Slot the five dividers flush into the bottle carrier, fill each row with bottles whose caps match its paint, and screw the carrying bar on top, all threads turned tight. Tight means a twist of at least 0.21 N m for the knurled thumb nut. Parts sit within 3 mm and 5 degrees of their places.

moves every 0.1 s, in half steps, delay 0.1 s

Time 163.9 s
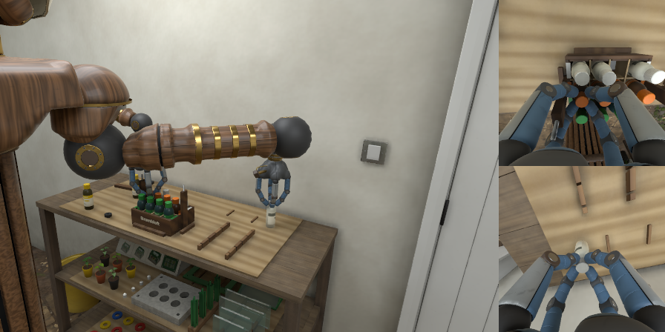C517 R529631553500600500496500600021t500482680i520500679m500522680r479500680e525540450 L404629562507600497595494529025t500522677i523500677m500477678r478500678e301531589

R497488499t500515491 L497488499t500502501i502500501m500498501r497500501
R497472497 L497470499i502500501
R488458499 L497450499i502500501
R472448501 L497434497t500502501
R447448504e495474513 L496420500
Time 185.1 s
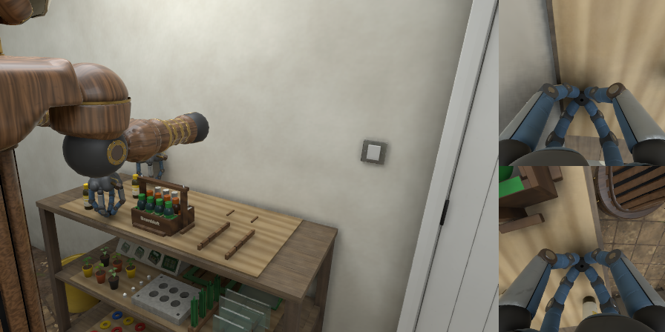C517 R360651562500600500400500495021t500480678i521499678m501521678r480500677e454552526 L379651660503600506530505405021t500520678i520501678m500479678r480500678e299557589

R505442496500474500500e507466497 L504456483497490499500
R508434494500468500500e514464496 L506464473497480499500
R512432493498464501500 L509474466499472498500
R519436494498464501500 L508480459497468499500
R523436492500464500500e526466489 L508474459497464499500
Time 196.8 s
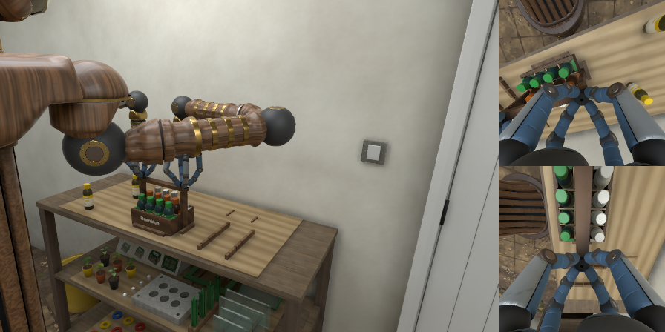C517 R443608541499600501595500531022t500480678i521499678m500522678r479500678e518537469 L396608566501600499400501505022t500521678i521501679m500479678r479501678e294532588

R499494498500462500500t500499499i501500499m500501499r499500499 L499494498502460499500t500501499i501499500m500498500r499500499
R499496498500426500500t500498499i502500499m500502499r499500499e502508499 L499498498500426500500t500501499i501499499m500498500r498500499
R499500498500412500500t500495500i506500500m500505500r496500500 L500498496500412500500t500504499i506499499m500494500r495500500
R499500498500410500500t500493500i507500500m500507500r493501500e501512502 L501498497500410500500t500507500i508499499m500494500r494500500
R499498498500410500500t500495501i505500501m500505501r495501501 L499498498500410500500t500506501i506500500m500495500r494499501
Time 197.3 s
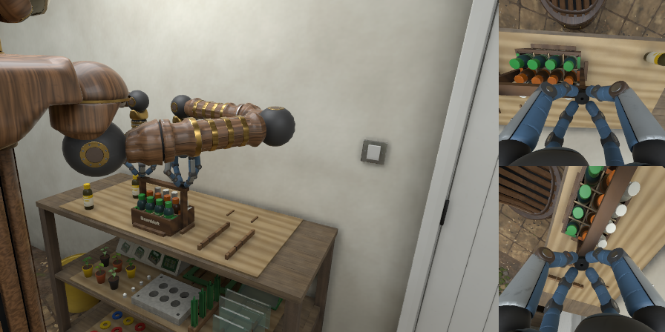C517 R443608541500600500571500571030t500475678i524500678m500525678r475499678e518538469 L396608566500600500409500458029t500525678i524500678m500476679r476501678e295529588

R499498498500410500500e499506503 L499500498500410500500t500503501i503500501m500497500r497499501
R499500498500410500500 L499500498500410500500t500500501
R499498498500410500500 L499498498500410500500
R499498498500410500500e498506505 L499496498500410500500
R499500498500410500500 L499498498500410500500
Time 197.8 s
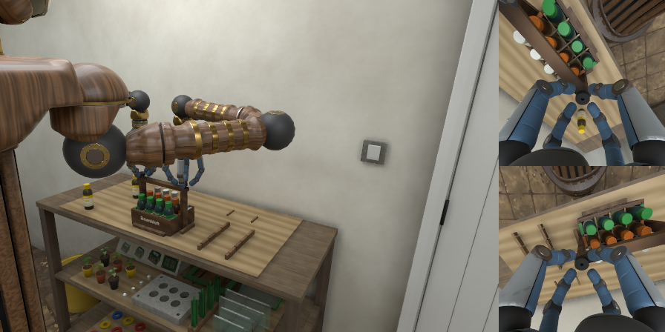C517 R443608542499600500490500599040t500470679i530500679m500530679r470500679e518541469 L396608566499600500475500403039t500530679i530500679m500471678r471500679e296525587

R497500497502410499500 L497500499502410499500
R497500497502410499500e499506503 L497500499502410499500
R499498498500410500500 L499498498499412498500
R499498498500410500500 L498498496499412498500
R499498498500410500500e498506505 L498498496500410500500
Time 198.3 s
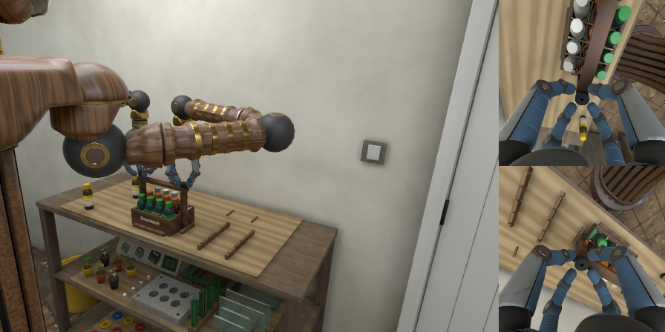C517 R443608541499600499417500555040t500470679i530500679m500530679r470500679e518542470 L396608566499600500559500419039t500530679i530500679m500471678r471500679e296520586

R499498498500410500500 L499498498500410500500
R499500498502412499500e496506506 L499498498500410500500
R499500498502412499500 L497500499500410500500
R499496498500410500500e499500503 L497498499502410499500
R499498498500410500500 L498498496500410500500
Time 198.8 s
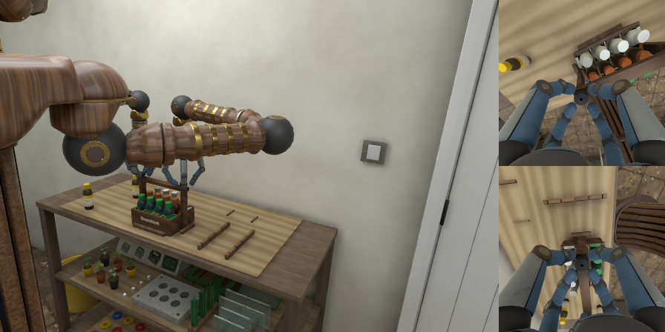C517 R443608541500600499404500471040t500470679i530500679m500530679r470500679e518544470 L396608566500600499600500494039t500530679i530500679m500471678r471500679e296514585

R499498498502410499500 L498498496500410500500
R499498498502410499500e499504503 L500498500500410500500
R498500496500410500500 L499498498500410500500
R498500496500410500500e499504503 L499498498500410500500
R499500498500410500500 L498498496500412500500
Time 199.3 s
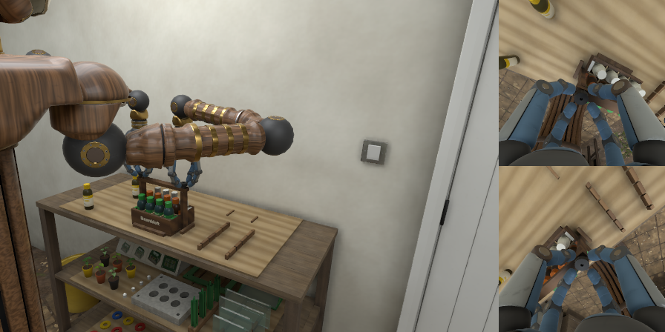C517 R443608541500600500462500408040t500470679i530500679m500530679r470500679e518545470 L396608566500600499567500574039t500530679i530500679m500471678r471500679e297507583

R499498498500410500500 L499498498502412499500
R499498498500410500500e500504500 L499498498500410500500e507486497
R499498498502412499500 L499498498500410500500
R499498498502430499500 L497500499500428500500
R498500496500464500500 L498498496500464500500
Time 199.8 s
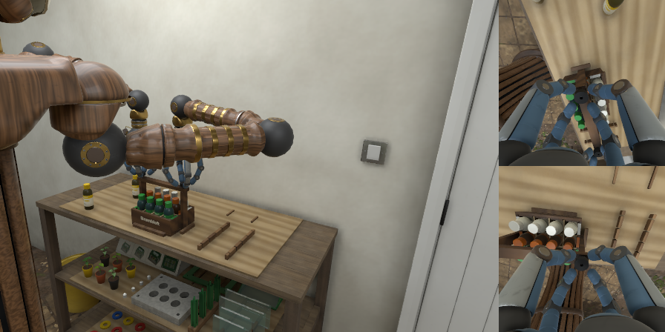C517 R443608542501600500547500412040t500470679i530500679m500530679r470500679e518546470 L396608566500600500486500599039t500530679i530500679m500471678r471500679e299500580

hold
L499500498
hold
hold
R499500498t500502500i498500500m500498500r502500500 L499500498t500497500i498500500m500501500r502500500
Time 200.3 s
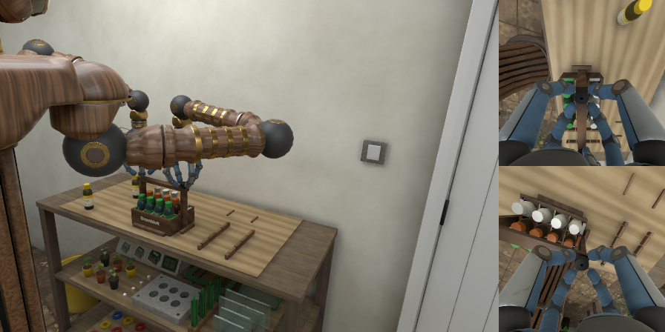C517 R443608541501600500560500420040t500470679i530500679m500530679r470500679e518546470 L396608566500600500471500596039t500530679i530500679m500471678r471500679e300499580

R499502498t500508500i492500500m500493500r508500500 L499502498t500492500i492500500m500507500r508500500e500520509
R497502499501500502500t500512500i488500500m500489500r512500500 Lt500488500i488500500m500511500r512500500e500522509
R497500499501506502500t500511500i488500500m500488500r512500500e500498500 L499500498500506500500t500492500i488500500m500512500r511500500e500520509
R499498498500532500500t500502499i496500498m500497498r503500498e499494503 L498498496500532500500t500500499i499500499m500505500r506500499e495534513
R499500498500560500500t500505495i489500493m500489493r510499493 L498500496500560500500t500495497i493500496m500505497r505500497
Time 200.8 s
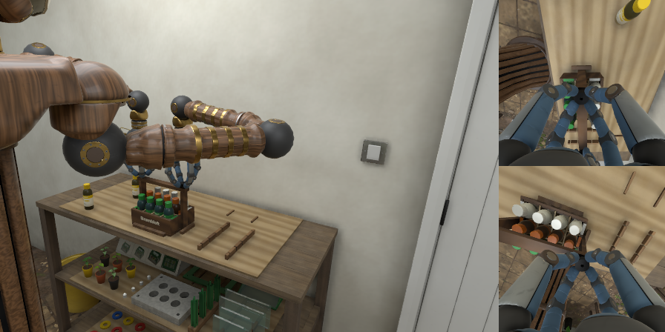C517 R443608542500600500556501417025t500479681i522499681m500523681r478501681e518546470 L396608566500600500476500597024t500522681i523500681m500478680r479500680e299502581

R499502498500574500500t500511491i482501487m500482488r517499488 L499500498500574500500t500488494i486501492m501511493r513499492
R499498498500584500500t500513492i480501487m499481488r519499488e499498503 L499498498500584500500t500483492i479501489m501518489r519499488
R499496498500588500500i481502489m499482490 L499498498502588499500t500483492i477502488m501520488r521499488
R499496498500590500500t500511494r518499490e499494503 L499498498502590499500t500485492
R498496496500590500500 L499498498500590500500m502521488
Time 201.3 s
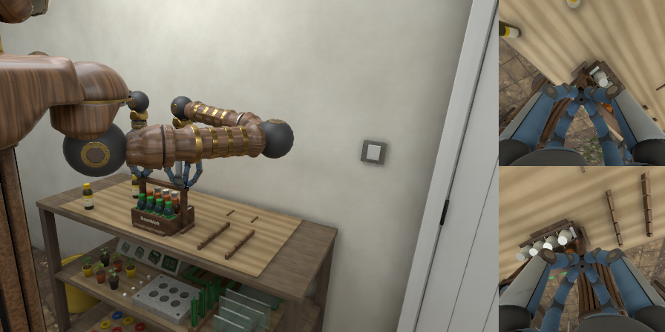C517 R443609542500600500482500402023t500480677i521498678m500522678r479501678e518546470 L396608566500600500551500586021t500519679i521498679m499479679r481500679e297510583

R498496496500590500500 L499498498500590500500i479504488
R499496498500590500500e499496503 L499498498500590500500
R497496499500590500500 L499498498500590500500
R497496499500590500500i481504489r517498490e498494505 L499498498500590500500
R497496499500590500500 L499498498500590500500
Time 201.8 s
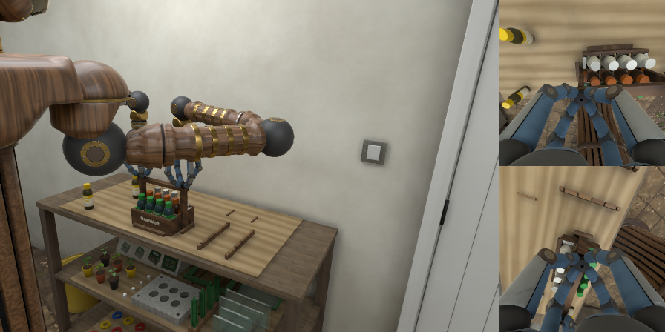C517 R443609542500600500412500452023t500479678i522498678m501522678r479501678e518545470 L396608566500600500599500515021t500519679i521498679m499479679r480500679e296516585

R497496499500590500500e500498504 L499498498500590500500
R497496499500590500500 L500498500500590500500
R497496499500592500500e499496503 L500498500499590498500e505512502
R497496499501592502500 L502498499499590498500i479505488m504521488r521499488e498526505
R497496499501590502500 L501498497502592499500
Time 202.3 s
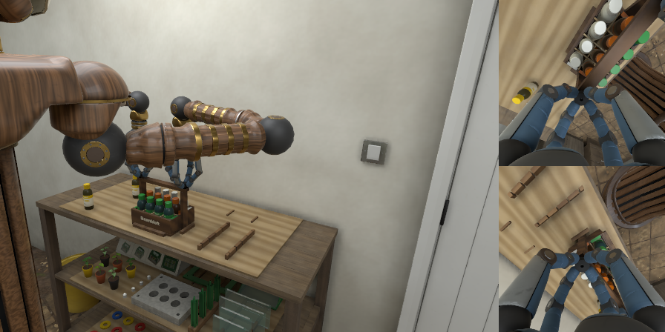C517 R443609541501600500407500538023t500479678i521499678m500522678r479500678e518544470 L396608566500600499574500433021t500519679i521498679m499479679r480500679e295520586

R497496499500590500500e499496503 L502498499502592499500
R497496499500590500500 L502498499500590500500
R497496499500590500500e497496503 L502498499500590500500
R497496499500590500500 L502498499500590500500
R498496501501590502500e500494500 L502498499500590500500i480505489r521498488
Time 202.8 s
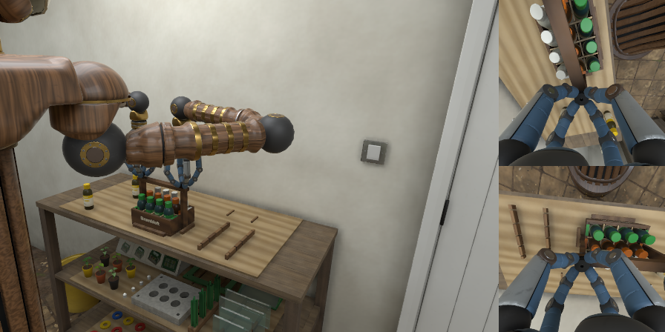C517 R443609541501600500470500595023t500479678i521499678m500522678r479500678e518543470 L396609566500600500495500400021t500520679i521499679m499479679r480500679e295526587

R500496500501590502500i482505490m499483490 L503498497500590500500
R499496498500590500500 L503498497500590500500
R500496500500590500500e499498503 L503498497499590498500
R500496500500590500500 L503498497499590498500
R500496500502590499500e498492501 L503498497502590499500e503520503
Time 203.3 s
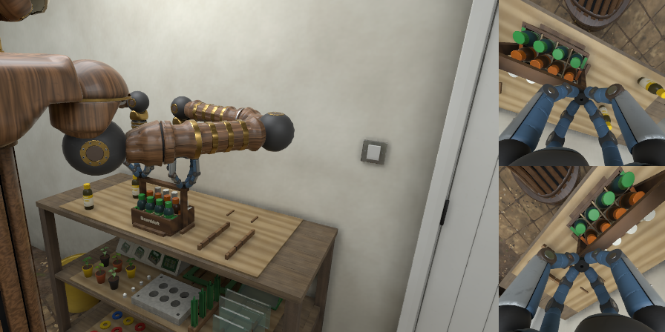C517 R443609541500600499555501584023t500479678i521499678m499522678r478499678e518541470 L396609567500600500420499440021t500520679i521500679m500479679r480500679e294530588

R500496500502590499500 L503498497502590499500
R499496498500586500500e500492500 L502498495500586500500
R499496498500556500500 L502498495500556500500
L500498496500520500500
Ri482502490r518500490
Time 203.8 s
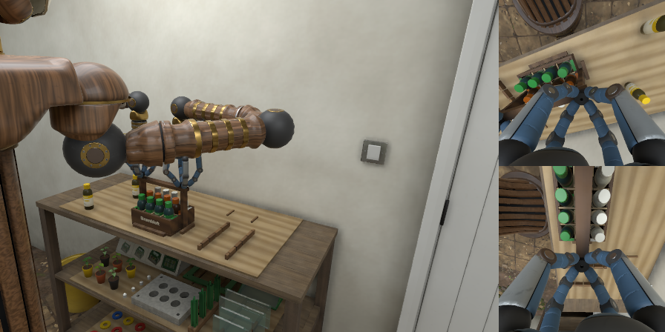C517 R442609541500600499595500530023t500479678i521500678m499522678r478499678e518539470 L396609567500600500400500505021t500520679i521500679m500480679r481500679e294533588

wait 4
R501494497
Li479505488r520499488
hold
Rm501482490
hold
Rt500506497i490501495m501490495r510500495 Lt500491496i488503494m502511494r512499494
R499492498t500501500i499500500m500499500r501500500 L500496496t500499500i499500500m500501500r501500500
Rt500499500i501500500m500501500r499500500 Lt500501500i501500500m500499500r499500500
Rt500499499i501500499m500501499r499500499 Lt500501500i501500500m500499500r499500500
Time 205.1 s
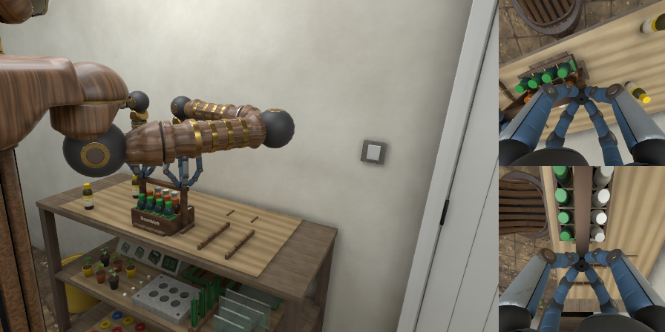C517 R443609541500600499595500530026t500478679i522499679m499523678r477499679e518539470 L396608567500600500400500505023t500521680i523500680m500478679r479500680e295533588

R501494497500484500500t500498499i502500499m500502499r499500499 L500498496500482500500t500502499i502500499m500498499r499500499
R501498497500446500500t500498500i502500500m500502500r498500500 L499498498500444500500t500502499i502500499m500498499r498500499
R499500498500418500500t500495500i505501500m500505500r495500500e501510502 L499498498500418500500t500507499i507500500m500493500r492500499
R498500496500410500500t500495501i505501501m501504501 L499498498500410500500t500508499i506500500m500493500r491500499
R498500496500410500500e499506503 L499498498500410500500t500505500r494500500
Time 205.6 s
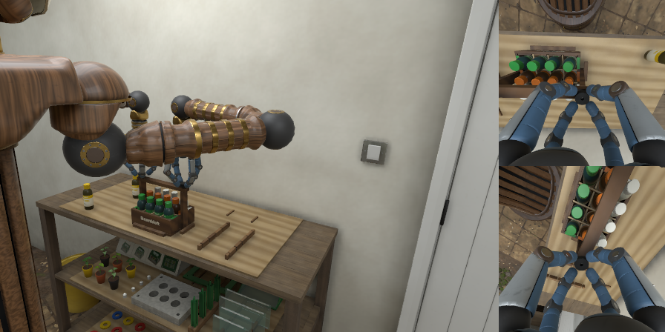C517 R443608542500600500578500562032t500474678i525499678m499526678r474499678e518540470 L396608566500600500405500468031t500526679i526500679m500475678r475500679e295532588

R499500498500410500500m501502501r498501501 L499500498500410500500t500501500m500498500r498500500
R499498498500410500500i501500500 L499498498502410499500t500499500
R497498499500410500500i501500500e501510502 L499498498502410499500
R499498498500410500500 L499498498499410498500
R499498498500410500500e499504503 L499498498499410498500r501500500
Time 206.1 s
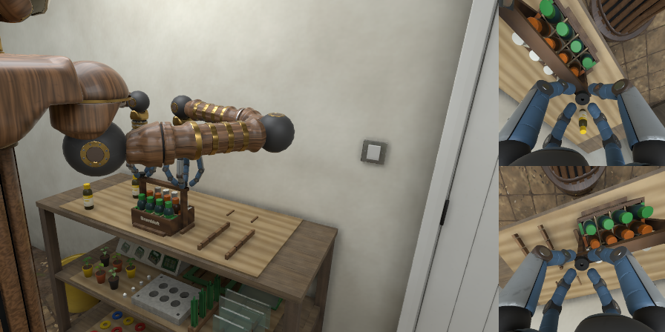C517 R443608541500600500492500600039t500471679i529500679m500529679r470500679e518542470 L396608566500600500473500404040t500530679i530500679m500470678r470500679e295527587

R497500499500410500500 L497498499500410500500
R499498498502410499500e499508503 L497498497500410500500
R499498498502410499500 L498498496500410500500
R498498496500410500500e499506503 L499498498500410500500
R498500496500410500500 L499498498500410500500
